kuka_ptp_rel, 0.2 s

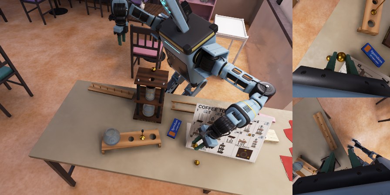R joints 146 42 -91 103 -63 103 -61, 445 -199 389, -1 -1 -100, -82 -58 1, 42. L joints 119 105 -101 106 97 -59 -25, 391 573 145, 40 -16 -90, -39 -92 -1, 28. Torso joints 411. Base. Camera 881 766 993, -38 -55 -74, -85 52 5

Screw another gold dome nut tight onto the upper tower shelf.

R: PTP_REL {A1 0.13, A2 -0.02, A3 0.06, A4 0.23, A5 0.11, A6 0.00, A7 0.27}
L: PTP_REL {A1 0.11, A2 0.35, A3 0.71, A4 0.86, A5 0.09, A6 -0.72, A7 0.11}
L: GRIP(22.0)
